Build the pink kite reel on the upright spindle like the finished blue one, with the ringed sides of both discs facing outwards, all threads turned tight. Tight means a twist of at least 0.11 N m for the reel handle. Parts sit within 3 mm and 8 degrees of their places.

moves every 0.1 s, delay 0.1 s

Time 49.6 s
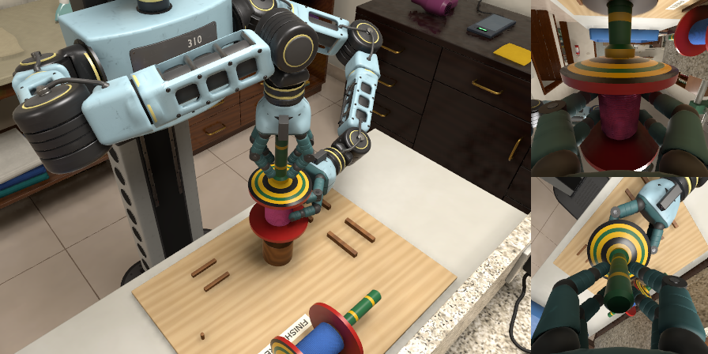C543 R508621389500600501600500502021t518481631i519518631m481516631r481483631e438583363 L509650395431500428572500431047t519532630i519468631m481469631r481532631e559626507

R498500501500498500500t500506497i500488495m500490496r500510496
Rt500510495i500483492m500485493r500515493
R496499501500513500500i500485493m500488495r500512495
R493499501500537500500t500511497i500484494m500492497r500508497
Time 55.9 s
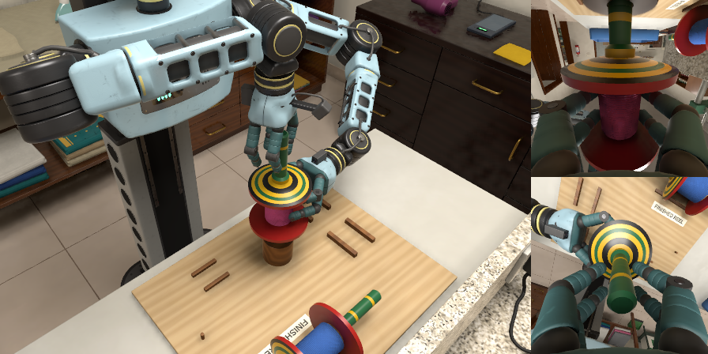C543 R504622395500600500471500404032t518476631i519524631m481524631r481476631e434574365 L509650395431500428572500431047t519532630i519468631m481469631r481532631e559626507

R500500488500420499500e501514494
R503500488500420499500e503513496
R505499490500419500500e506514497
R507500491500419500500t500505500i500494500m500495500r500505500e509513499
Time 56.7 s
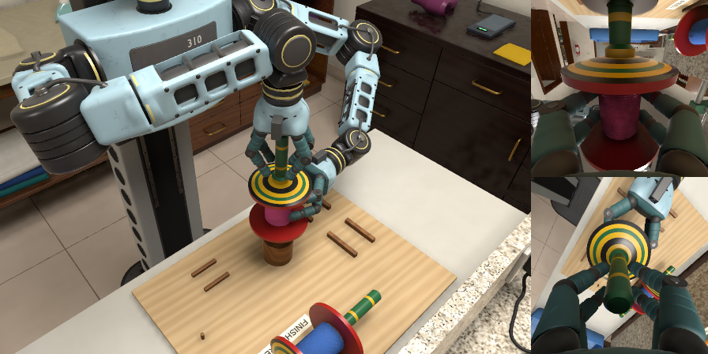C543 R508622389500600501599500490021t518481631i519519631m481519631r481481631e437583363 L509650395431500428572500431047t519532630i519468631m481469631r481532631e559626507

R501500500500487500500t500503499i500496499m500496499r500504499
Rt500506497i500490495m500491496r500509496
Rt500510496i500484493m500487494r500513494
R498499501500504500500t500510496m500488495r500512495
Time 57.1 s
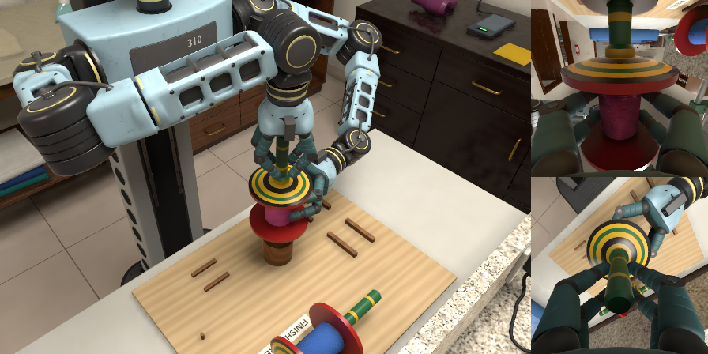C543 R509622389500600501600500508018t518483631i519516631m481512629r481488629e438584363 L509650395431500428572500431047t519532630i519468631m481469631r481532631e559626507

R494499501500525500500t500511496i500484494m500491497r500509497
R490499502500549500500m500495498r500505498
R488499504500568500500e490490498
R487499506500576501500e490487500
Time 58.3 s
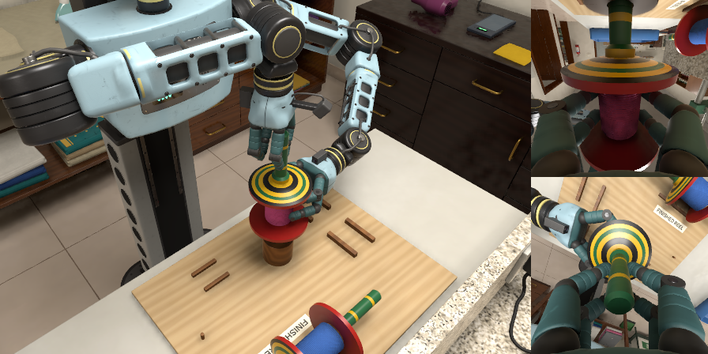C543 R504622396500600500459500409017t518484630i519516631m481506627r481494627e434574365 L509650396431500428572500431047t519532630i519468631m481469631r481532631e559626507

R508499508500581501500e508483514
R510499506500581500500e507483515
R511499504500580500500e507483515
R511499501500580500500
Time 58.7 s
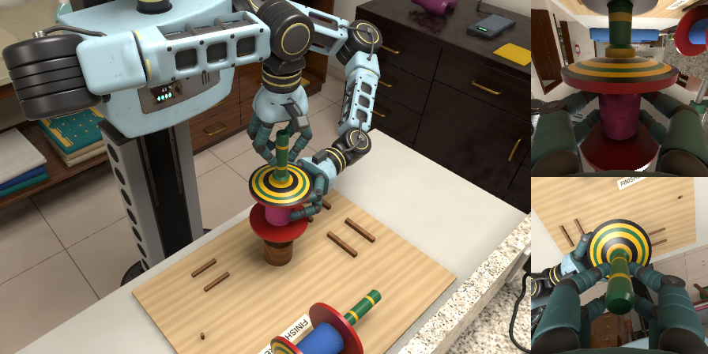C543 R507622398499600501403499475017t518484630i519516631m481506627r481494627e436569369 L509650396431500428572500431047t519532630i519468631m481469631r481532631e559626507

R511499498500580500500
R510499495499581500500
R508499492499581501500
R506499490500581501500e503486515
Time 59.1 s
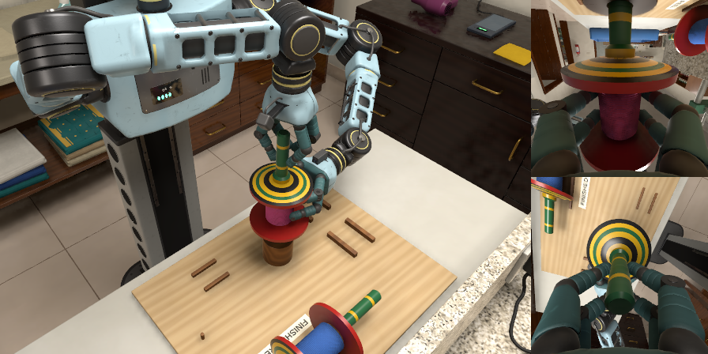C543 R511622398499600501420499560017t518484630i519516631m481506627r481494627e438564374 L510650396431500428572500431047t519532630i519468631m481469631r481532631e559626507

R504499489500580500500
R502499488499580500500
R499499488499580500500
R496499488500581501500
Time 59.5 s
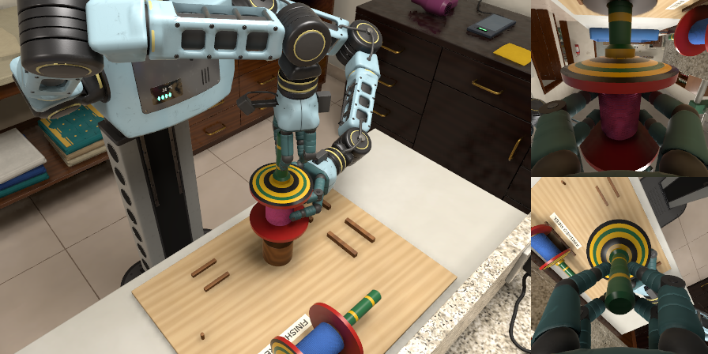C543 R513622394500600501496499600017t518484630i519516631m481506627r481494627e438560378 L510650396431500428572500431047t519532631i519469631m481469631r481532631e559626507

R493499489500581500500
R491499490500576501500
R493499493500556500500
R495499496
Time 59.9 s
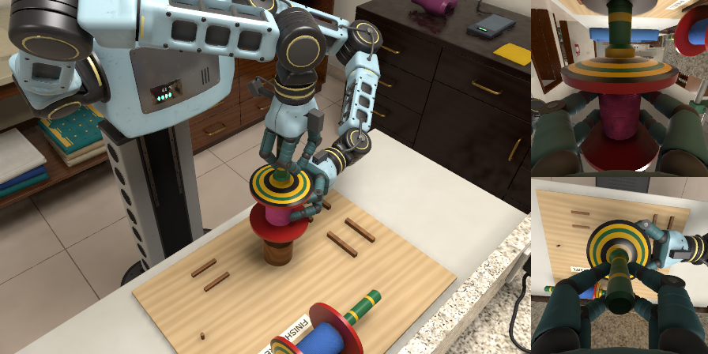C543 R511622391500600501574499567017t518484631i519516631m481506627r481494627e436555382 L510650395431500428572501431047t519532631i519469631m481469631r481532631e559626507

hold
hold
hold
Ri500483493
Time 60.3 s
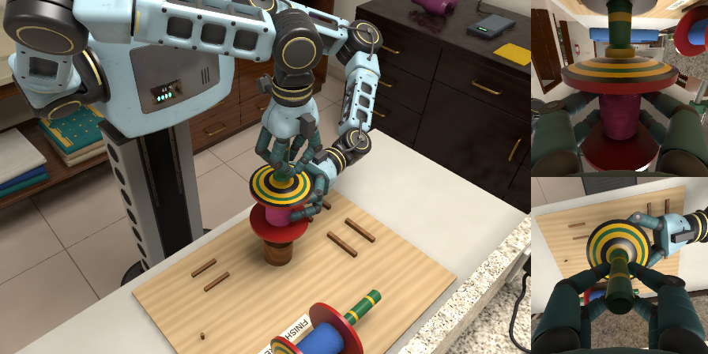C543 R511622390500600501585499552017t518484631i519516631m481506627r481494627e435553384 L510650395431500428572501431047t519532631i519469631m481469631r481532631e559626507

Rt500505499i500491497m500498499r500502499
Rt500501500i500501500m500499500r500499500
Rt500498500i500502500m500502500r500498500
Rt500496499i500504500m500504500r500496500
Ri500504500m500504500
Rt500498500i500503500r500497500
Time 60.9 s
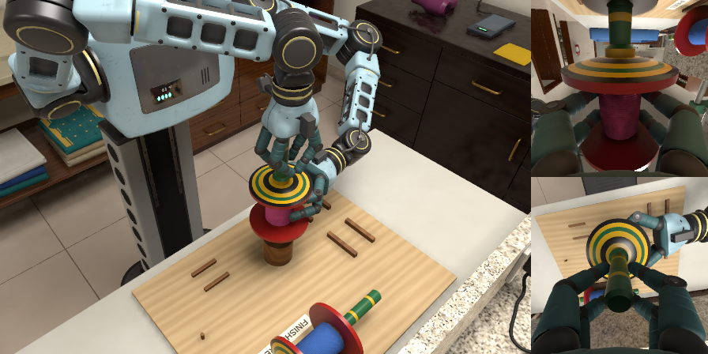C543 R511622390500600501585499553022t519481631i519518631m481508627r481492627e435553384 L509650395431500428572501431047t519532631i519469631m481469631r481532631e559626507

Rm500505501r500495501
Rm500508502r500493502
R500499502500487500500t500498500i500503500m500511503r500489503
R502499504500463500500m500510503e506508495
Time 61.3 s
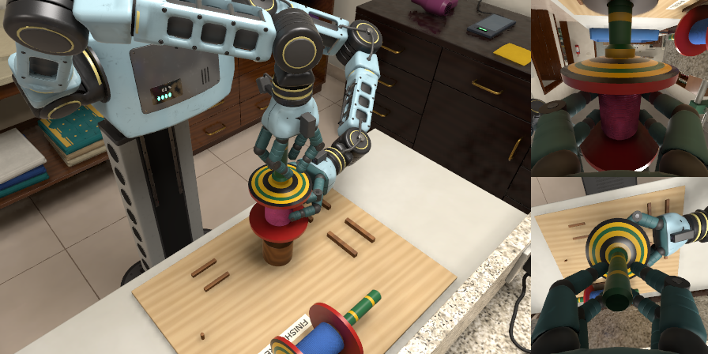C543 R511622390500600501585499553027t519479631i519521631m481513628r481486628e435553383 L509650395431500428572500431047t519532631i519469631m481469631r481532631e559626507

R504499507500441500500t500498500r500493502e508513491
R505500509500427499500e509516488
R504500511500422499500m500502500e508517487
R501500512501420499500e507517487
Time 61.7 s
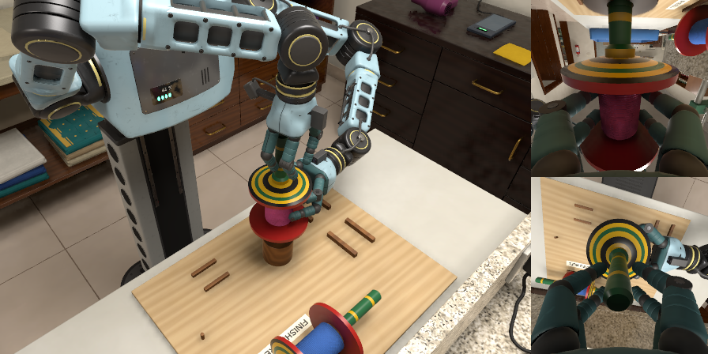C543 R512622392499600502548499588031t519477631i519524631m481523631r481478631e437556381 L509650395431500428572500431047t519532631i519469631m481469631r481532631e559626507

R498499512501420499500r500499500
R496499512501420499500
R493499511500420499500
R491500509500420499500
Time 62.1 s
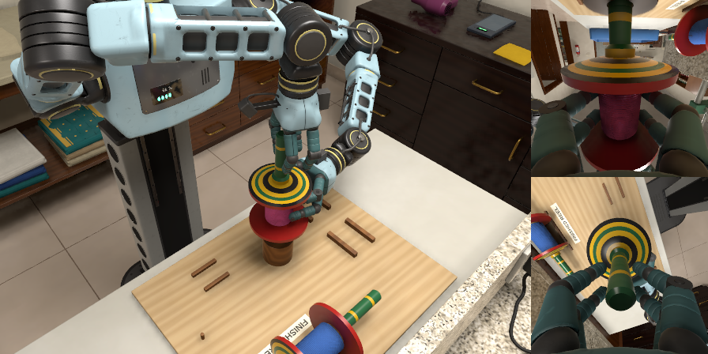C543 R513622395499600502462498592032t519476631i519524631m481524631r481476631e438561377 L509650395431500428572500431047t519532631i519469631m481469631r481532631e559626507

R489499507501420499500
R488499505501420499500e496514486
R486499503501420499500e495513486
R486500501501419499500e494514486
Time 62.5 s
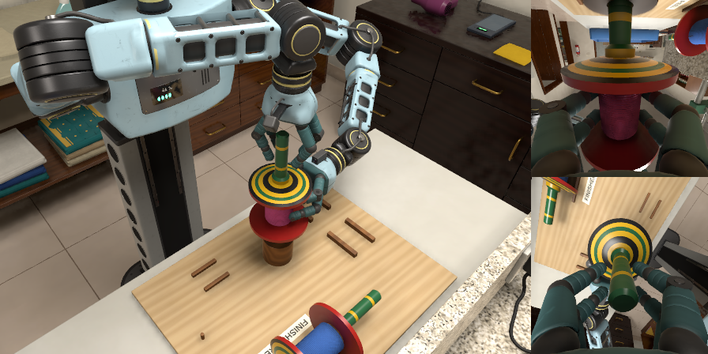C543 R510622398499600501404498528032t519476631i519524631m481524631r481476631e438566372 L509650395431500428572500431047t519532631i519469631m481469631r481532631e559626507

R486500498500419499500e494515486
R488500495500420499500e494516487
R489500492500420499500e494517487
R491500490501420499500e495517488
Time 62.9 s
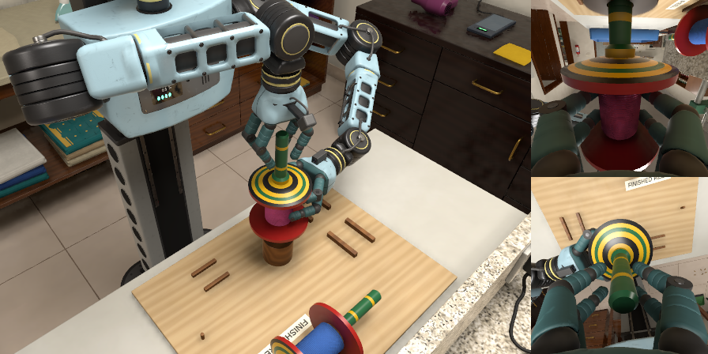C543 R506622398499600501418499443032t519476631i519524631m481524631r481476631e436571368 L509650395431500428572500431047t519532631i519469631m481469631r481532631e559626507

R493500489501420499500
R496500488501420499500
R498500488500419499500
R501499488500419499500
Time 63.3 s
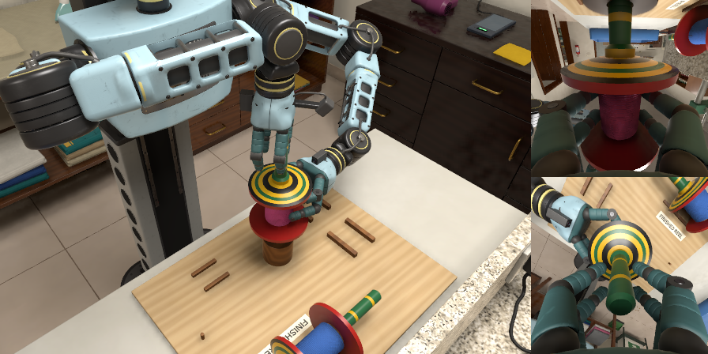C543 R504622394500600501493501400032t519476631i519524631m481524631r481476631e434576364 L509650395431500428572500431047t519532631i519469631m481469631r481532631e559626507

R504499489500419499500e505513497
R507500491500420499500e508512499
R508500493500420499500t500509500i500494500m500490500r500505500e510511501
R510500495500420499500e512511502
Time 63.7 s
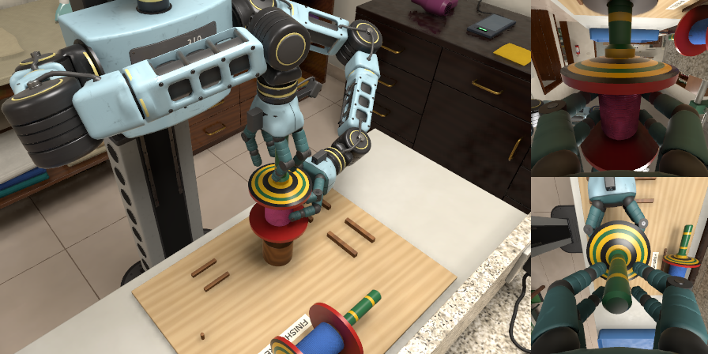C543 R506622390500600501573501432032t519476631i519524631m481524631r481476631e435581363 L509650395431500428572500431047t519532631i519469631m481469631r481532631e559626507

R508500497500433500500t500504500m500495500r500505500e511509503
R505500499500456500500t500498500i500494500m500496500r500505500e507506502
R502500500m500498500r500505500
Rt500503499i500498499m500498499r500502499
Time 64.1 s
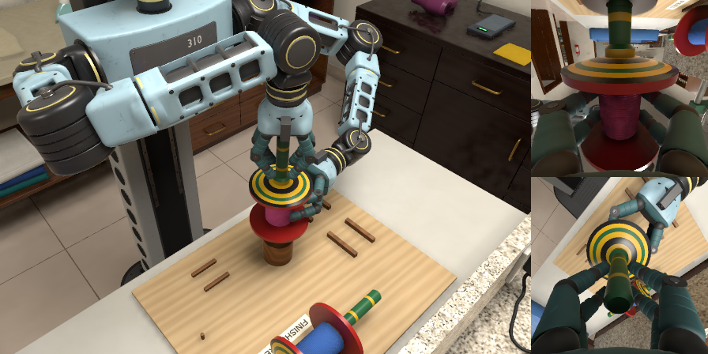C543 R509622389499600501600501502021t519481631i519518631m481516631r481482631e439584363 L509650395431500428572500431047t519532631i519469631m481469631r481532631e559626507

Rt500508498i500493497m500493497r500506497
Rt500512496i500487494m500487495r500511495
R497499501500514500500t500512496i500485493m500486494r500513495
R493499501500537500500i500484493m500490496
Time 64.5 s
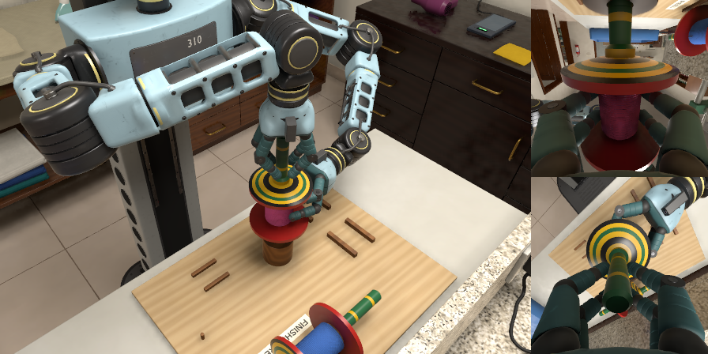C543 R509622389499600501600501508017t519482631i519516631m481509629r481488629e439584363 L509650395431500428572500431047t519532631i519469631m481469631r481532631e559626507

R489499503500560500500i500485494
R487499505499573500500m500495498
R488499507499578500500e490487500
R490499509500580501500e492485502
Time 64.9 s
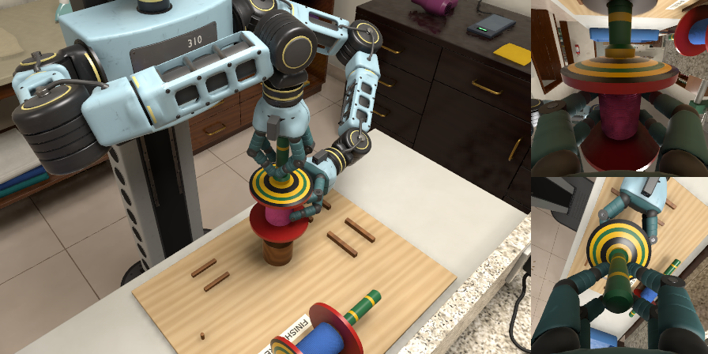C543 R507622390500600501591501458017t518483631i519515630m481505627r481493627e437583363 L509650395431500428572500431047t519532631i519469631m481469631r481532631e559626507

R492499511500581501500
R494499512500581501500
R497499513499581500500
R500499513499580500500
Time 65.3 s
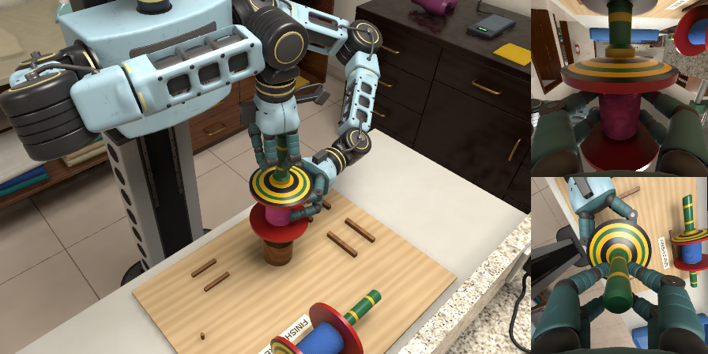C543 R504622393499600501524501403017t518483631i519515631m481505627r481493627e434578363 L510650396431500428572500431047t519532631i519469631m481469631r481532631e559626507

R503499513500580500500e504483510
R505499511500581501500
R508499509500581501500
R509499507499581501500
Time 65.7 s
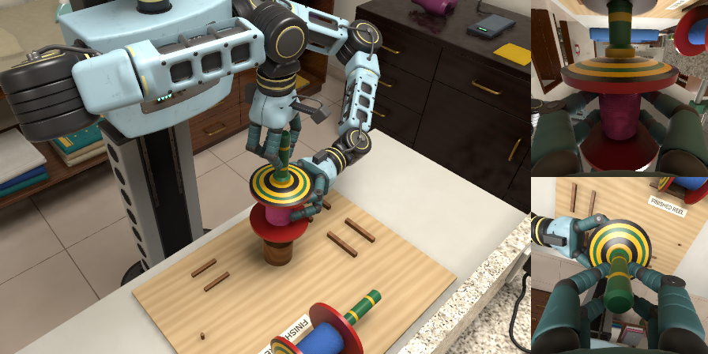C543 R505622397499600501440500420017t518483631i519516631m481505627r481493627e435573366 L510650396431500428572500431047t519532631i519469631m481469631r481532631e559626507

R511499504499580500500
R511499502499580500500e507484515
R511499499499580500500e506484516
R510499496499581500500e506485516
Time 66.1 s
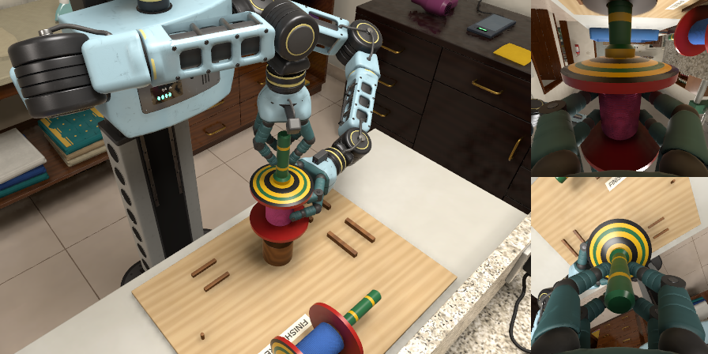C543 R509622398498600501400498497017t518484630i519516631m481505627r481493627e438568371 L510650395431500428572501431047t519532631i519469631m481469631r481532631e559626507

R509499494499581500500e505487515
R508499491499581500500e504487514
R506499489499580500500e502487513
R503499488499580500500e500487512
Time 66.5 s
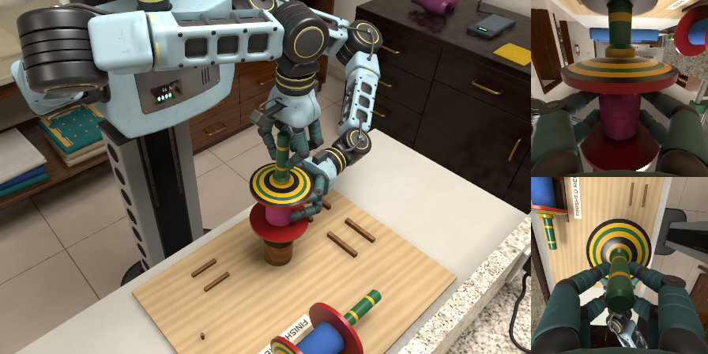C543 R512622397499600501435498576017t519484630i519516631m481505627r481493627e439563376 L510650396431500428572501431047t519532631i519469631m481469631r481532631e559626507

R500499488499580500500e499487512
R497499488500580501500e497486512
R494499488500580501500
R492499489500581501500
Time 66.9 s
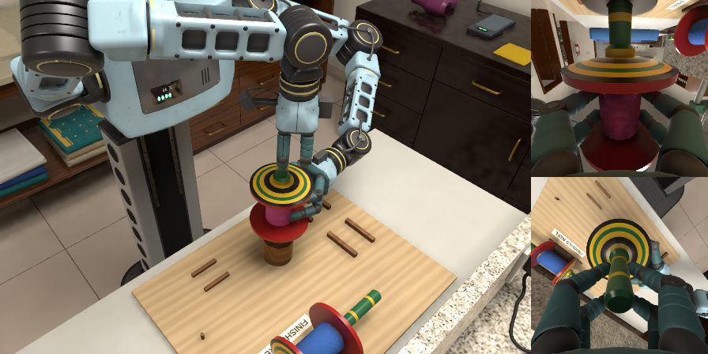C543 R513622393499600501519499598017t519484630i519516631m481505627r481493627e438559379 L510650396431500428572501431047t519532631i519469631m481469631r481532631e559626507

R492499492499567500500
R494499495499544500500
R496499498
hold
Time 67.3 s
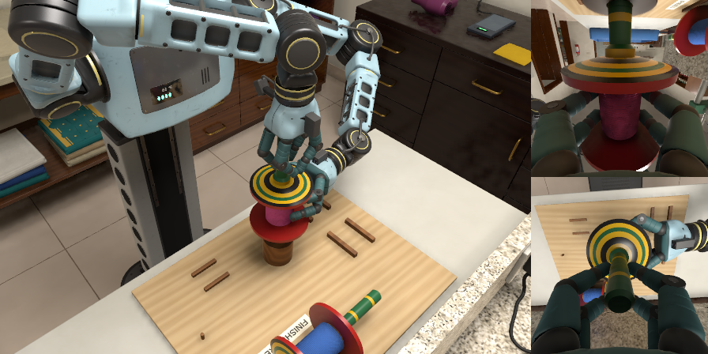C543 R511622390500600501582499558017t519483631i519516631m481505627r481493627e436554383 L510650395431500428572501431047t519532631i519469631m481469631r481532631e559626507

hold
hold
Rt500507497i500487495m500496498r500504498
Rt500503499i500496498m500499499r500501499
Rt500499500i500501500m500501500r500499500
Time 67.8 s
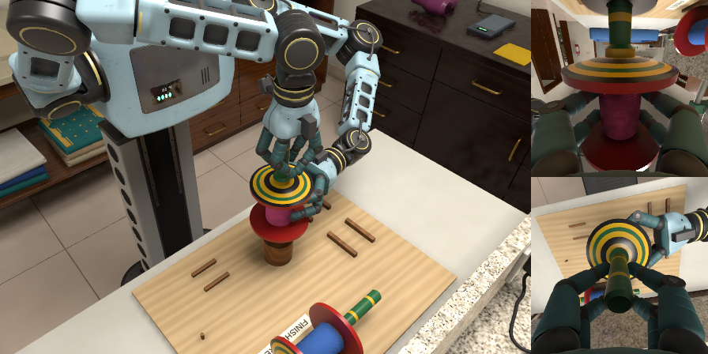C543 R511622390500600501585500552017t519483631i519516631m481505627r481492627e436554384 L510650395431500428572501431047t519532631i519469631m481469631r481532631e559626507

Rt500497500i500504500m500503500r500497500
Rt500496500i500504500m500504500r500496500
Lm501533488r501467488
hold
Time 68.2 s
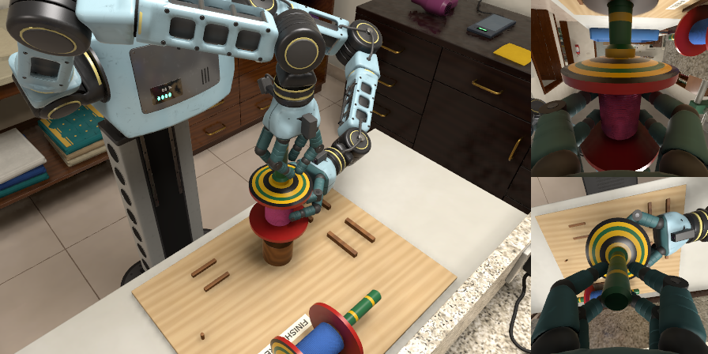C543 R511622390500600501585500552025t519479631i519519631m481508627r481489627e436554384 L509650395431500428572500431047t519532631i519469631m481469631r481532631e559626507

Rt500501500i500501500m500508502r500495502
R499499501500496500500t500498500i500503500m500512503r500490503
R501499503500475500500i500503500m500512503r500490503
R504500506501451500500i500503500m500509502r500492502
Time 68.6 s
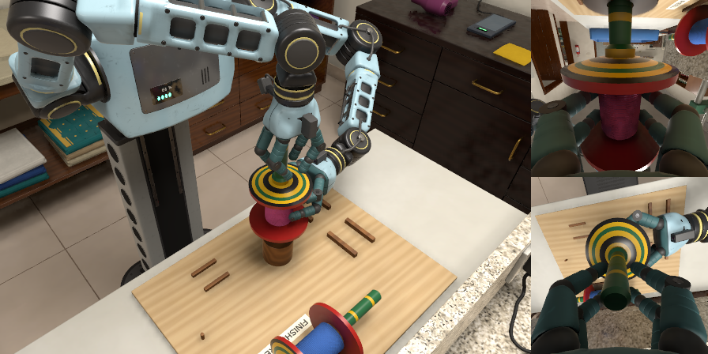C543 R511622390500600501584500554028t519478631i519522631m481517629r481483630e436554384 L509650395431500428572500431047t519532631i519469631m481469631r481532631e559626507

R505500508501432499500
R505500510501424499500
R502499512501421499500r500498500
R500499513501420499500e506515490
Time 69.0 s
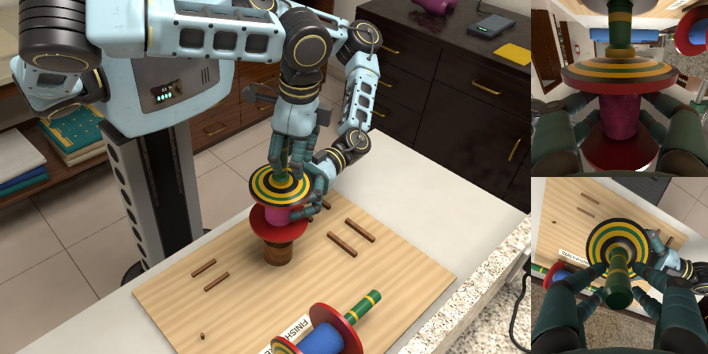C543 R513622392499600502527499596032t519476631i519524631m481523631r481477631e438558380 L509650395431500428572500431047t519532631i519469631m481469631r481532631e559626507

R497499513501420499500m500501500e503513490
R494499512501420499500
R491500511501420499500
R489500509501420499500
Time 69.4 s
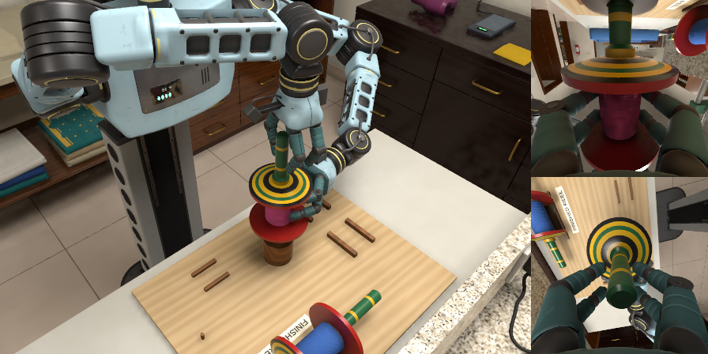C543 R513622397498600502442498582032t519476631i519524631m481524631r481476631e439563376 L509650395431500428572500431047t519532631i519469631m481469631r481532631e559626507

R488499506501420498500
R486499504501420499500
R486499501501419499500e494514487
R486500499500419499500e493514487
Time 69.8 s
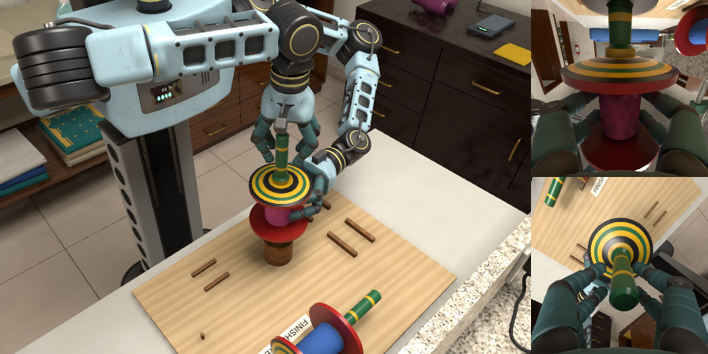C543 R509622398498600501400498507032t519476631i519524631m481524631r481476631e438567372 L509650395431500428572500431047t519532631i519469631m481469631r481532631e559626507

R487500496500420499500e493514487
R488500494501420499500e493516487
R490499491501420499500
R491500489501419499500
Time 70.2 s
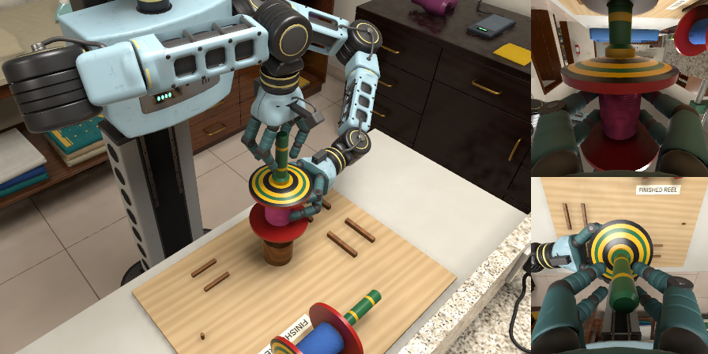C543 R506622397499600500432500426032t519476631i519524631m481524631r481476631e436572367 L509650395431500428572500431047t519532631i519469631m481469631r481532631e559626507

R494500488501420499500
R497500487500420499500
R500500488500420499500e502514494
R503499488500419499500e505512497
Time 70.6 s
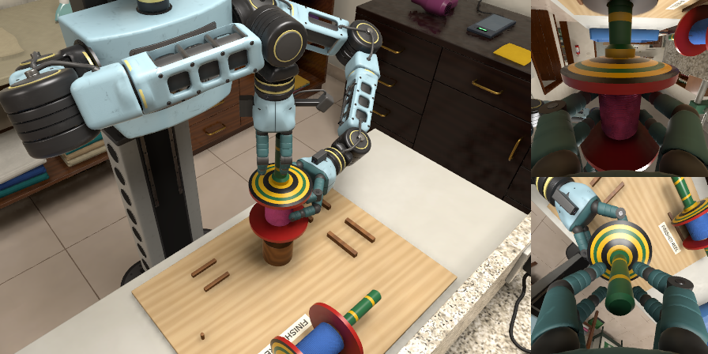C543 R504622393500600501515501401032t519476631i519524631m481524631r481476631e435578364 L509650395431500428572500431047t519532631i519469631m481469631r481532631e559626507

R506500490500419500500e507511499
R508500492501419500500t500505500i500495500m500495500r500505500
R510500494501420499500t500503499i500495499m500496499r500504499
R510500496501424499500t500513496i500480493m500480493r500520493
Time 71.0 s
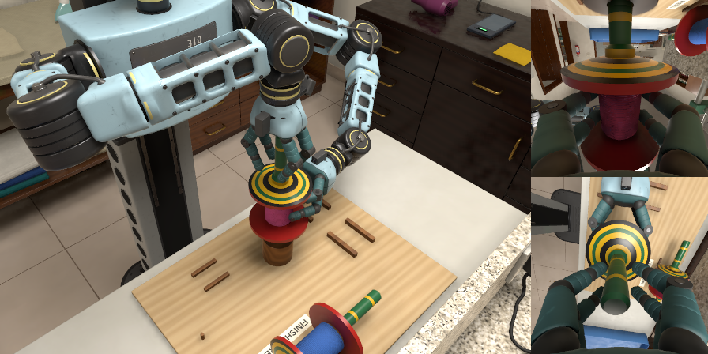C543 R507622390499600501587501450028t519478631i519522631m481522631r481478631e436582363 L509650395431500428572500431047t519532631i519469631m481469631r481532631e559626507

R507500498500444499500t500499500i500496500m500496500r500504500
Ri500498501m500499501r500501501
Ri500505502m500502503r500498503
Rt500512497i500485494m500486495r500514495
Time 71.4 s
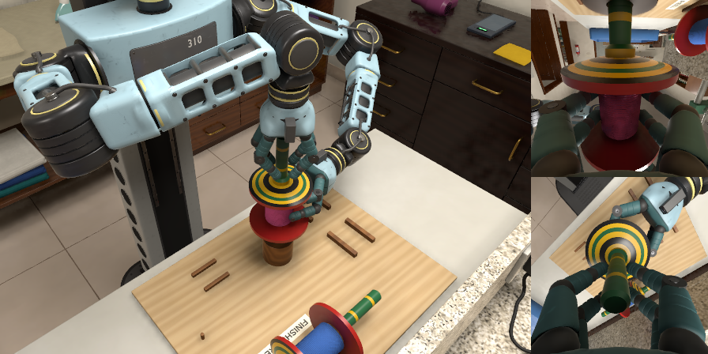C543 R509622389499600501600501506022t519478631i519516630m481515630r481485630e439585363 L509650395431500428572500431047t519532631i519469631m481469631r481532631e559626507

R498499501500499500500t500524490i500469482m500469482r500531482
R498499501500504500500t500526488i500465478m500467478r500533478
R495499501500524500500t500522489i500469481m500478485r500522485
R491499502500547500500t500517493i500475487m500484491r500516491
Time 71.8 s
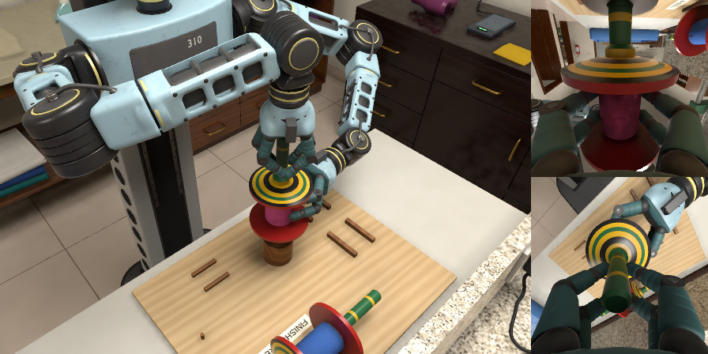C543 R509622389499600501600501506015t519482630i519514629m481505626r481495626e439585363 L509650395431500428572500431047t519532631i519469631m481469631r481532631e559626507

R488499503499565500500t500513495i500481491m500490495r500510495e490490498
R487499505499574500500t500515495i500478490m500487494r500512494e490487499
R489499508500577501500t500518493i500474487m500483491r500517491e492486501
R491499510500578501500t500521491i500470483m500479487r500521487
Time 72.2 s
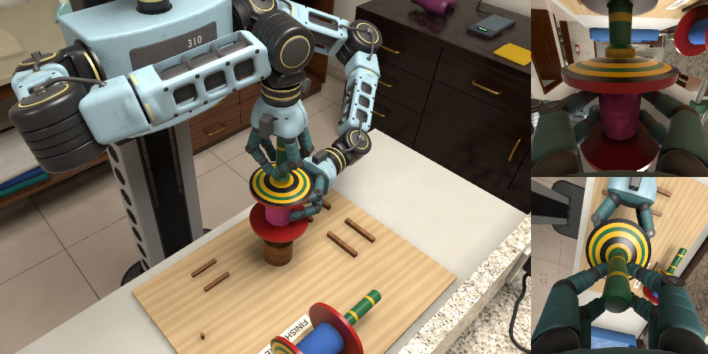C543 R506622390500600500581500441016t519482630i519514630m481505627r481494627e436582363 L509650396431500428572500431047t519532631i519469631m481469631r481532631e559626507

R493499511500578501500t500524489i500466479m500475483r500525484
R495499512499578501500t500527487i500463475m500472480r500528480
R498499513499578500500t500529484i500460470m500469475r500531476
R500499513499578500500e502484509
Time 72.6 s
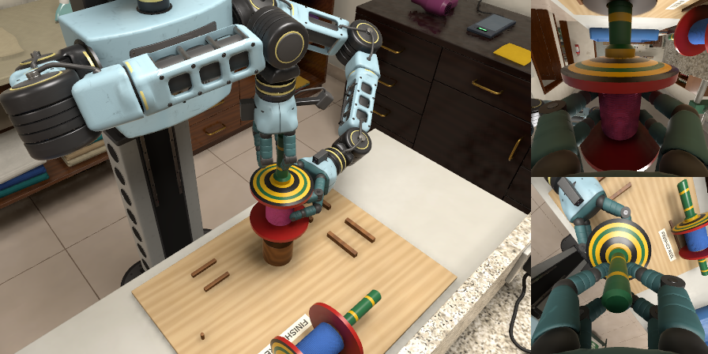C543 R504622393499600500508500400015t518483630i519514630m481505627r481495627e435578363 L510650396431500428572500431047t519532631i519469631m481469631r481532631e559626507

R503499512499578500500e504483510
R506499511500578500500r500530476e505483512
R508499509500577500500
R510499507500577500500
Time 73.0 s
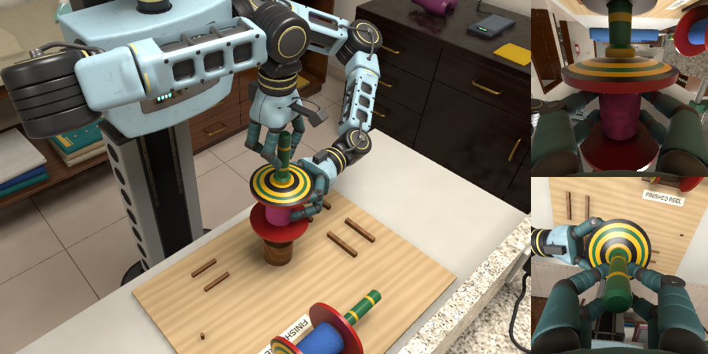C543 R505622397499600500429499429015t518483630i519514630m481505627r481495627e436573366 L510650396431500428572500431047t519532631i519469631m481469631r481532631e559626507

R511499504499578500500
R511499502499578500500
R511499499499578500500e507485515
R511499496499578500500e506485515
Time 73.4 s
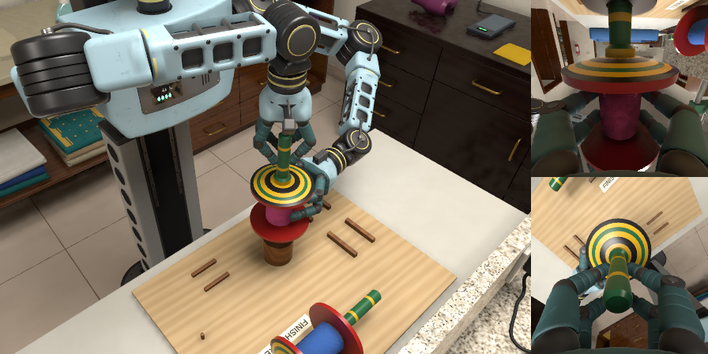C543 R509623399498600501400498508015t518483630i519514630m481505627r481495627e438569371 L510650396431500428572501431047t519532631i519469631m481469630r481532631e559626507

R509499494499578500500e505486514
R508499492499578500500e504487513
R506499490499577500500e502488512
R504499489499576500500e501488512
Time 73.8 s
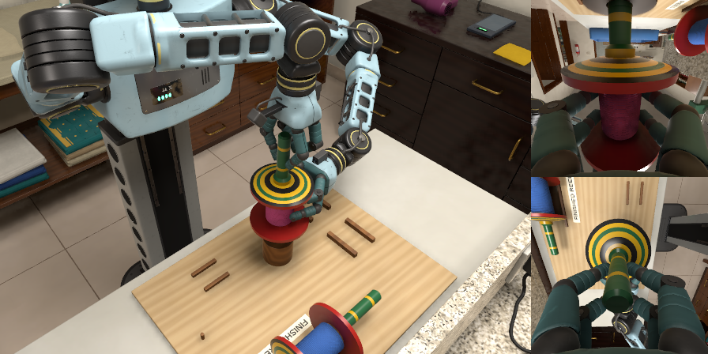C543 R512623397498600501442498581015t518483630i519514630m481505627r481495627e439564375 L510650395431500428572501431047t519532631i519469631m481469630r481532631e559626507

R501499489499569500500e500489510
R499499490499560500500e499490509
R498499492500546500500
R498499494500534500500
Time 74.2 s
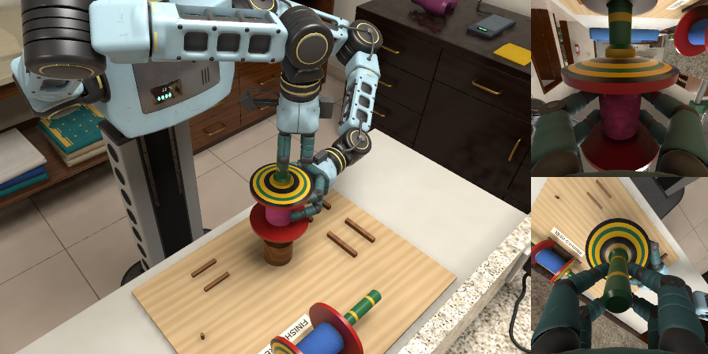C543 R513623393499600501513499599015t518483630i519514630m481505627r481495627e439560379 L510650395431500428572501431047t519532631i519469631m481469630r481532631e559626507

R497499496500526500500
R497499496499523500500
R497499497499522500500
R497499497500522500500
